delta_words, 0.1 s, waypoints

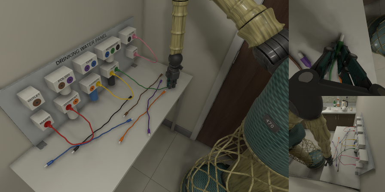R 224 847 919, 4 100 3, 36 1 -93, 15. Base. Camera 867, 3 72 69, 100 -4 0

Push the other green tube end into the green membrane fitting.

R right 0 cw 1 close 15 B500500500
